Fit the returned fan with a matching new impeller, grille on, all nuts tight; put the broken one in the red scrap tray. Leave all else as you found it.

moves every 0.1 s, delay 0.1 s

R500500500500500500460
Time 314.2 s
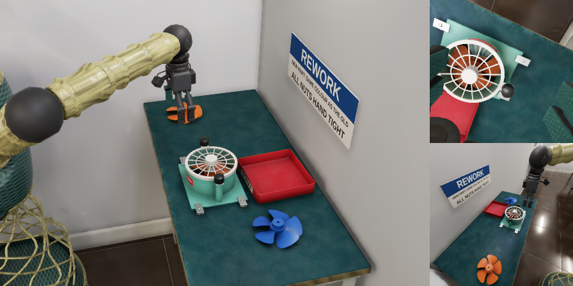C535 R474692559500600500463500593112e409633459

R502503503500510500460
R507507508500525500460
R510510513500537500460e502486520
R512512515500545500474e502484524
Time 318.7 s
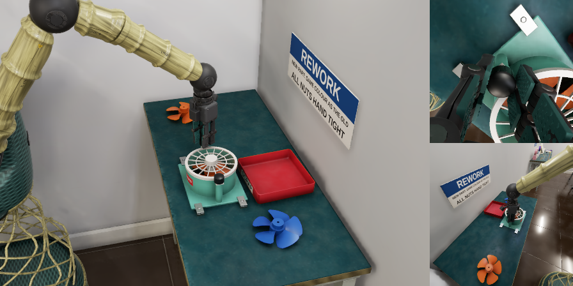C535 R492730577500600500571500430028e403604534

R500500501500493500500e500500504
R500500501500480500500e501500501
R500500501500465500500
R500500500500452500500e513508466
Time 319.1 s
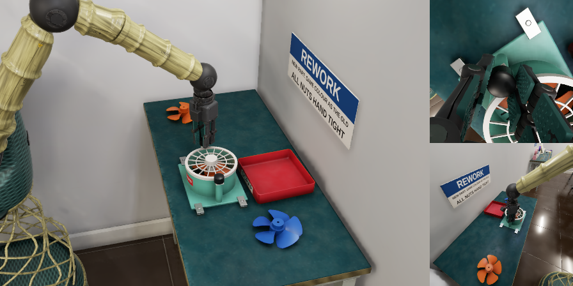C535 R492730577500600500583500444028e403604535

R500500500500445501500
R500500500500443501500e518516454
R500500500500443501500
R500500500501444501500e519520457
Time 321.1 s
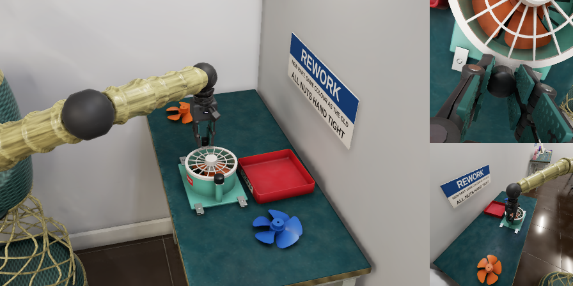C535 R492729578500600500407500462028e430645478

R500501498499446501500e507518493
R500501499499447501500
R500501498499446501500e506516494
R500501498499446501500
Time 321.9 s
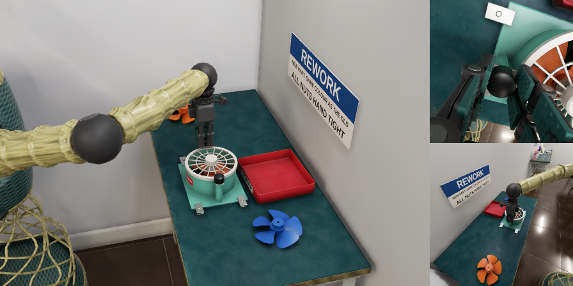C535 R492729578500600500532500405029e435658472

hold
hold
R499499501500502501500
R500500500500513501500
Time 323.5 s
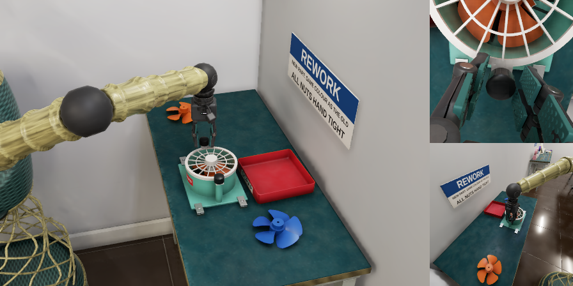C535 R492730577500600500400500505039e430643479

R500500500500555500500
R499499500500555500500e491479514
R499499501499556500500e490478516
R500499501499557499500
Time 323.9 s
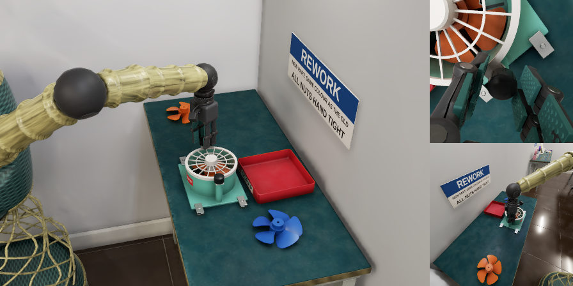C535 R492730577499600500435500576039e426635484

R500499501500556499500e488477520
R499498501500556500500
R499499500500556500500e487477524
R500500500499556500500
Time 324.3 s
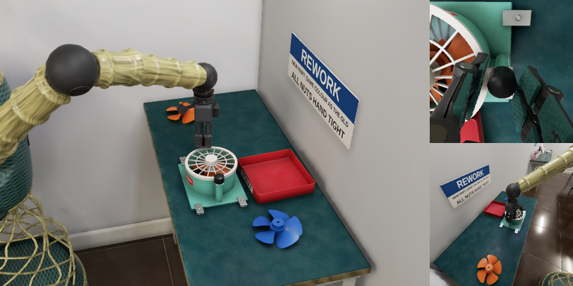C535 R492729577500600500514500599039e421624493

R500499501500556500500e486477530
R500499501500556499500e485478531
R500499500499556499500
R499500500499557500500e483480538
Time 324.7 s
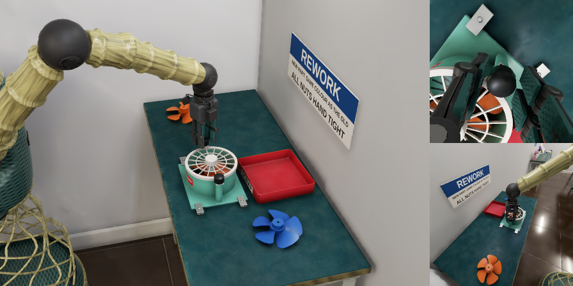C535 R492730577500600500583500556039e415615506

R499499502500556500500
R500500501500555499500e484485539
R500499500500555499500
R499499500500551500500
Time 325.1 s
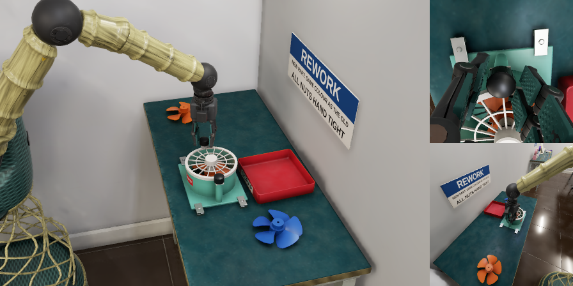C535 R492730578500600500597500476039e408607523

R499499501500542500500e485492542
R500500501499527500500e488495537
R500500500499512500500
hold
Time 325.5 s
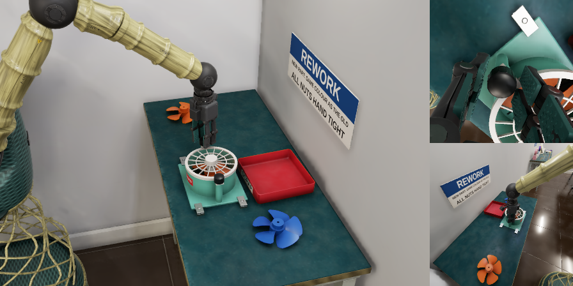C535 R492729578500600500571500430039e401603540

hold
R500500500500499500487
hold
hold
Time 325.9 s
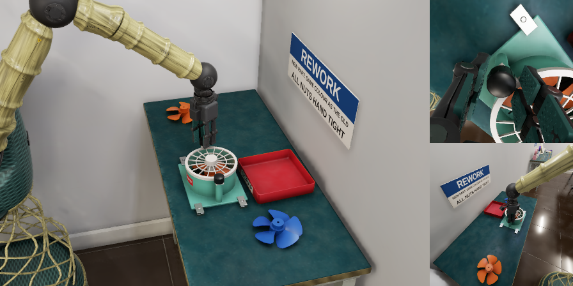C535 R492729577500600500571500430031e401603541

hold
hold
R499500501500500500496
hold
hold
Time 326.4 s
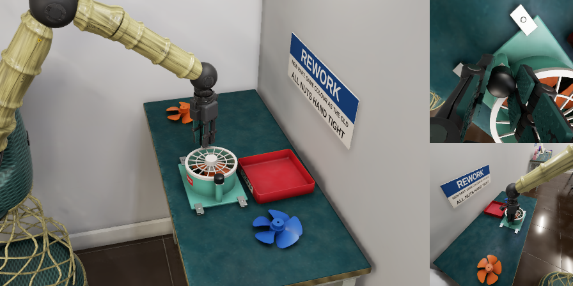C535 R492729577500600500571500430028e401603541

R499500500500487500500
R499500500500471500500
R499500500500457500500
R499500500500449500500e516509458
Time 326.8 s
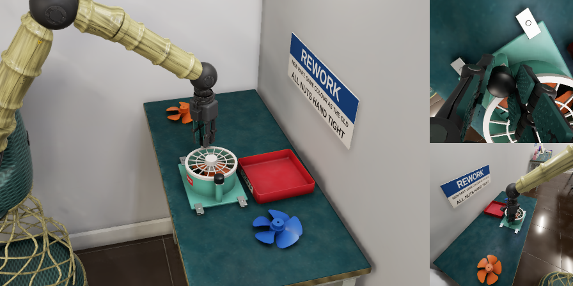C535 R492729577500600500584500445028e402603537

R500500500501445501500
R500500500501443501500e518516454
R500500500501443501500
R500500500501444501500e519520457
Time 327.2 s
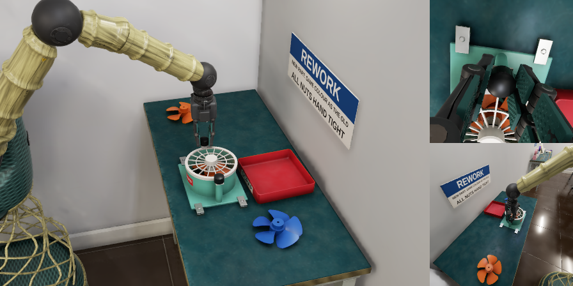C535 R492729578501600499598500522028e409608520

R500500500500444501500e520523458
R500500499500444501500
R500500499500444502500e517525465
R500500499500444502500
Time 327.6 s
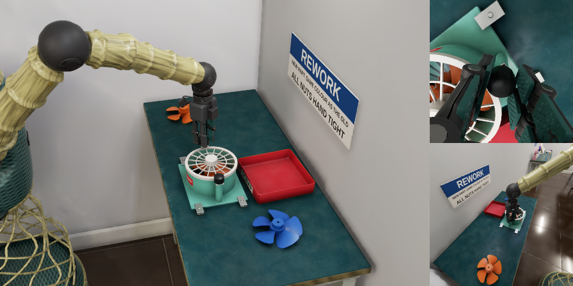C535 R492729578501600500550500587028e416616503

R500501499500444501500e516526472
R500501499500444501500
R500501499500444501500e514526477
R500501499500444501500
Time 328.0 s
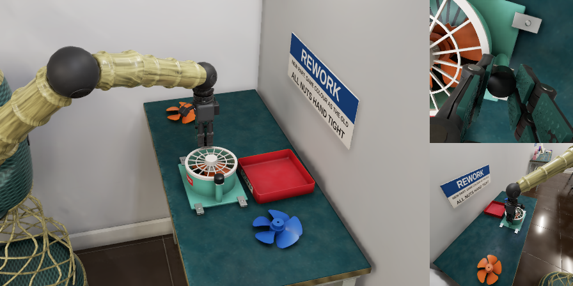C535 R492729578500600500469500595028e422627491

R500501499500444501500e512525480
R500501499500444501500
R500501499501444501500e510523484
R500501499500445501500
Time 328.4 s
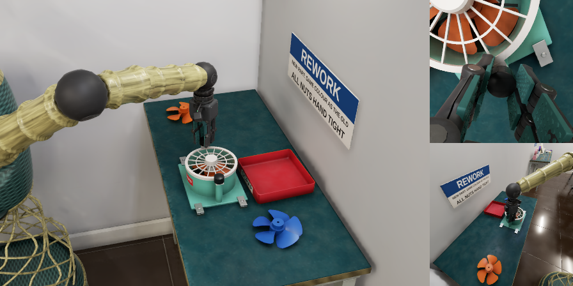C535 R492729578500600499408501540028e427636483

R500501499500445501500e509522488
R500501499500446501500
R500501499500446501500e508520490
R500501499500446501500
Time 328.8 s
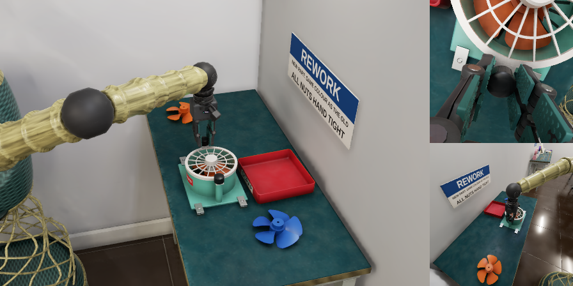C535 R492729578501600500408501461028e430645478

R500501499500446501500
R500501499500447501500e506516494
R500501499499447501500
R500501498499447501500e506516495
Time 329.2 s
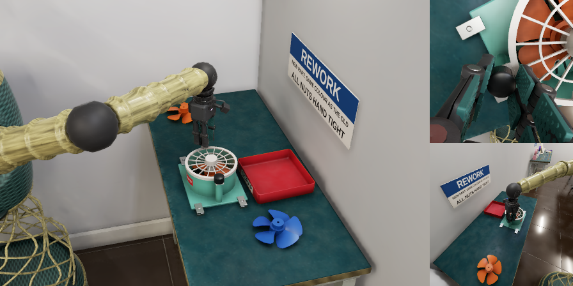C535 R492729578501600500464501407028e433652475

R500501499499452501500
R500501499499460501511
R500501499499474500500
R499501499500488500500
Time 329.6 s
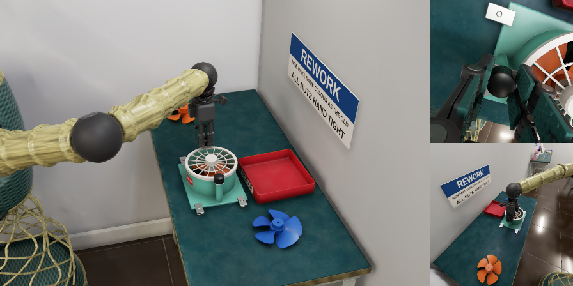C535 R492729578500600500533500405031e435657473

hold
R499500501
R500500501499509500500e501500502
R500500501499522500500
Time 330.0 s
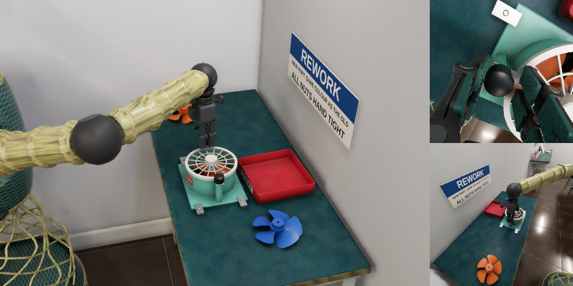C535 R492729577500600500543500410039e435658472

R499500501500536500500
R499499501500546500500e496489503
R499498500500552500500
R500500500500553500500e495487505
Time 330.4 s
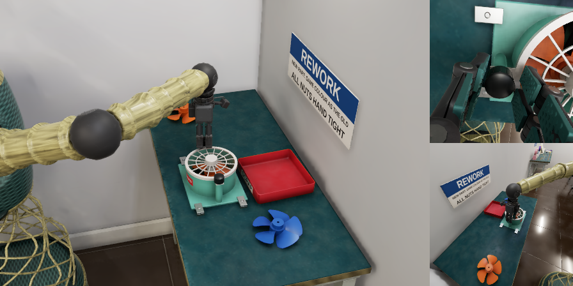C535 R492729577500600500495500400039e434654474

R500499501500554499500
R500499501499554500500e495485507
R499499501500554500500
R499500500500553500500e494484508
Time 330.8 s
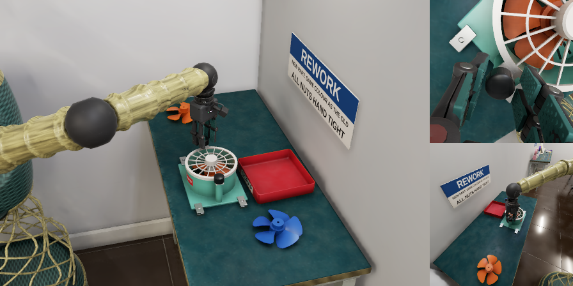C535 R492729578500600500425500434039e432648476

R500499500500553499500
R500499500499554500500e493483510
R499499501499554500500
R500500501500554500500e492481513
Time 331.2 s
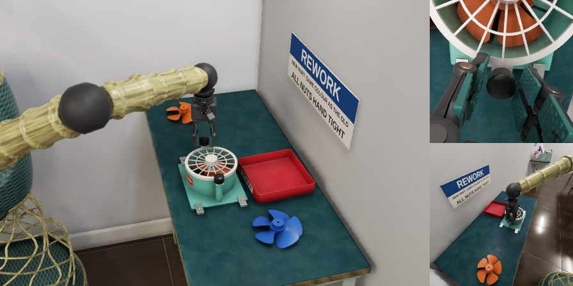C535 R492729577500600500400500507039e429641480

R500499501500555499500
R499499500500556499500e490479516
R499499501499556500500
R500499501500556500500e489478520
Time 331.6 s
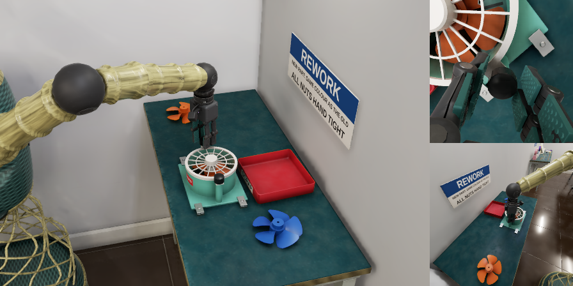C535 R492729577500600500437500578039e425632486

R500499501500556500500
R499499500500556500500e487477524
R499499500499556500500
R500499501499556500500e485477530
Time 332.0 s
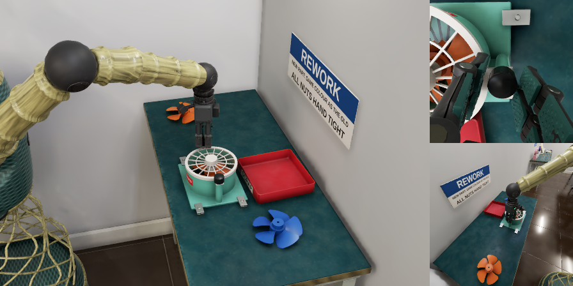C535 R492729577500600500516500599039e419622496

R500499501500556499500
R500499500500556499500e484479534
R499499500500556500500
R499499501500556500500e484482539
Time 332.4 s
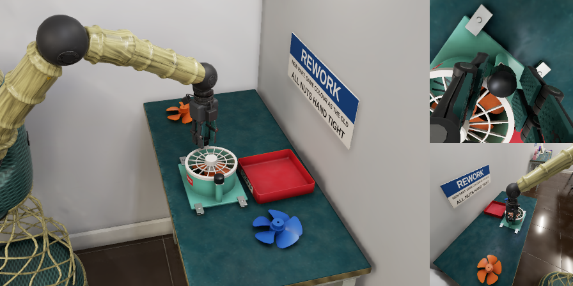C535 R492729577500600500584500554039e413612510

R500500501499556500500e484485541
R500500501499556500500
R499500501500554500500e483489542
R499499501500545499500
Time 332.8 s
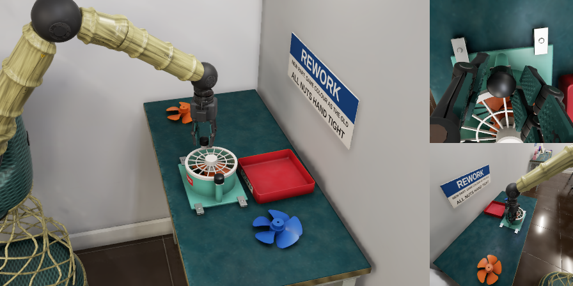C535 R492729577499600500596501474039e406605528

R500499500499534499500e485494542
R500500500499518500500e490497531
hold
hold
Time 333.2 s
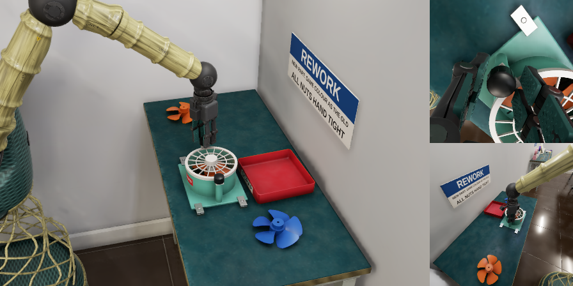C535 R492729578500600500571500430039e400603544

R500500499500499500486
hold
hold
hold
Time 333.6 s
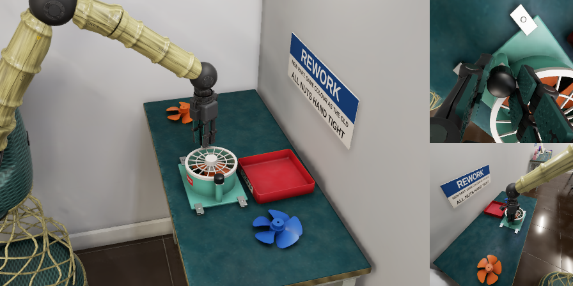C535 R492729577500600499571500430029e400603544

hold
R499499501500500500495
hold
hold
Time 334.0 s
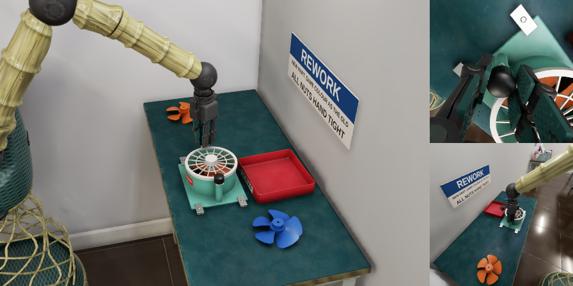C535 R492729577500600500571500430028e400603544

R500499501500486500500
R500499500500471500500
R500499500501458500500e512504465
R500499500501449500500e516507455
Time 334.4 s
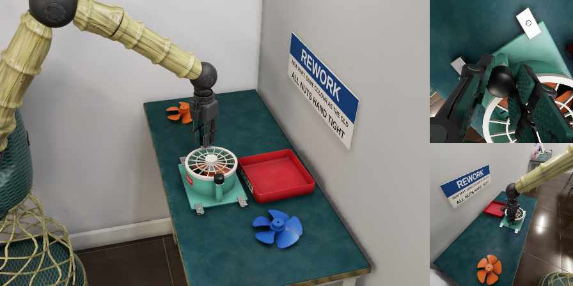C535 R492729577500600499584500445028e401603540

R500499500501445501500
R500499500501444501500e518514453
R500499500501443501500e518517453
R500499500501443501500e519520455
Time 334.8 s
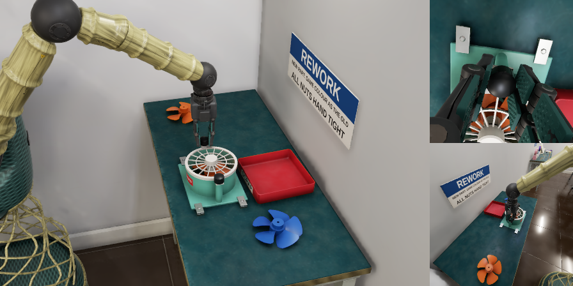C535 R492729578500600499598500521028e408607522

R500499500500444501500e519522458
R500498500500444501500
R500498500500444501500e517524464
R500498500500444501500
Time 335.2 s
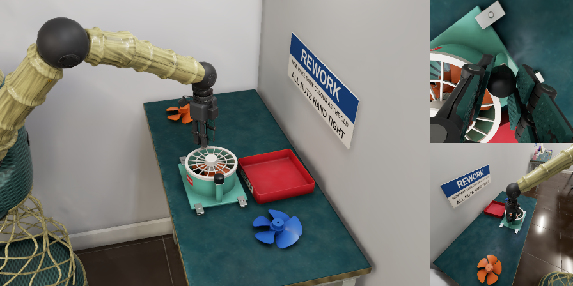C535 R492729578501600499549500587028e415615505

R500498499500444502500e516526470
R500498499500444501500
R500498499500444501500e514525475
R500498499500444501500
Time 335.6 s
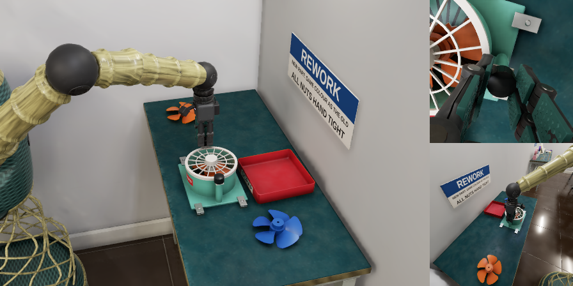C535 R492729578500600500469500595028e421625492

R500498499500443501500e512524480
R500498499500444501500
R500498499500444501500e510523483
R500498499500444501500
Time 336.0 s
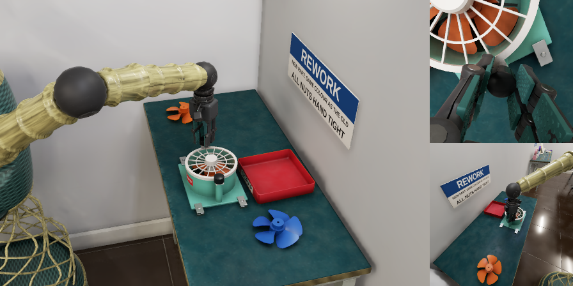C535 R492729578500600500409500540028e426635484

R500497499500445501500e508520487
R500497499500445501500
R500497498500446501500e507519490
R500497498500446501500
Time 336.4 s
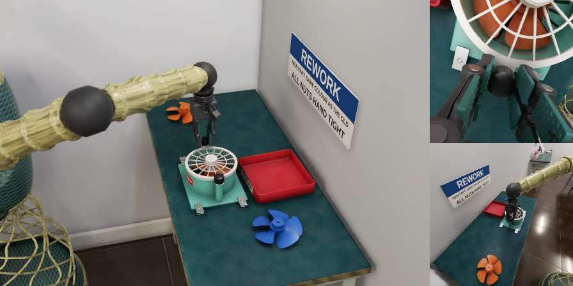C535 R492729578500600500408500461028e430644478

R500497498500447501500
R500497499499447501500e506515494
R500497499499446500500
R500497499500446501500
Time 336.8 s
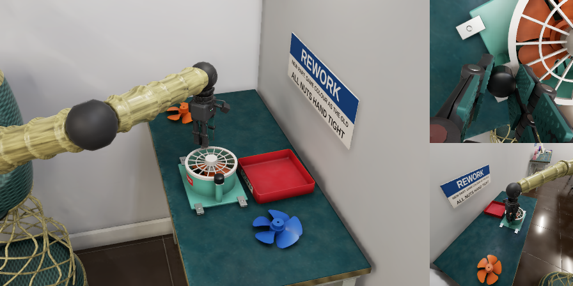C535 R492729578500600500464500407028e433651475

R500497498499452500500e505512496
R500497498499460500500
R500497498500474500500
R500497499499489500500
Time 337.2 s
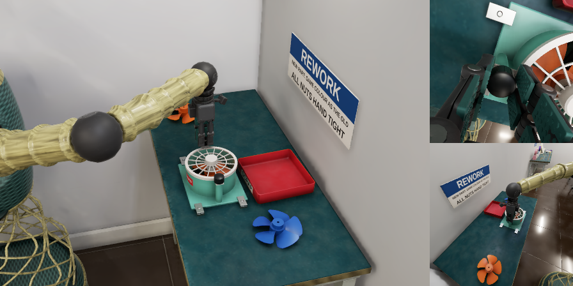C535 R492729578500600500534500406028e435657473

hold
hold
R500498499
R500500498500501500511
hold
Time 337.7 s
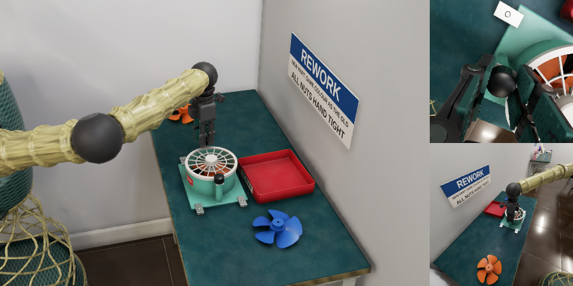C535 R492729578500600500543500410028e435657473

hold
R499501502499500500500
R499500502499502500500
R499500501500514500500
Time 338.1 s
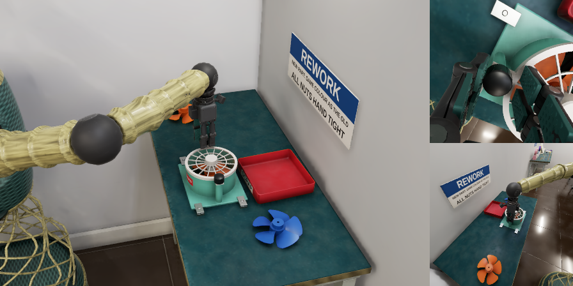C535 R492729577500600500542500409039e435657472

R499500501500527500500e498495502
R499499501500540500500
R500499500499549500500e496488504
R499499500499553500500
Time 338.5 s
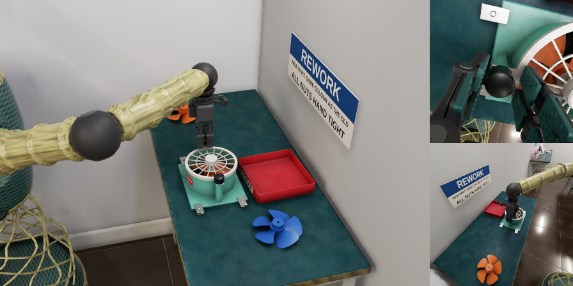C535 R492729577500600500507500400039e434655473

R499500501500553500500e495486506
R500499501500554499500
R500499500500554499500e494484507
R499499501500553500500
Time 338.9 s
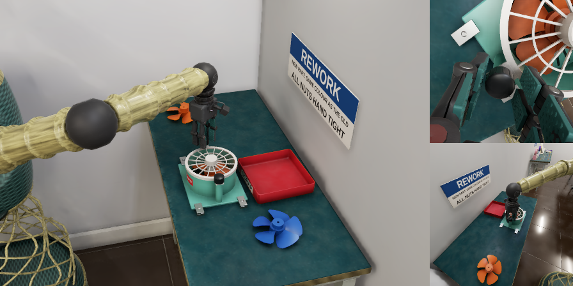C535 R492729577500600500434500425039e432648476

R499500501500553500500e494484509
R500499500499554500500
R500499500500555500500e492481512
R500499501500556500500
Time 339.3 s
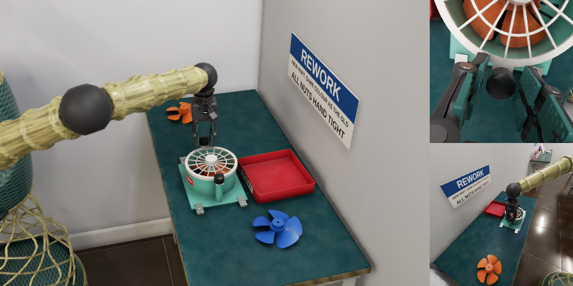C535 R492729577500600500400500495039e429641480

R499499501500557500500e491480515
R499499501499557500500
R499500500499556500500e490478518
R500499501500556499500
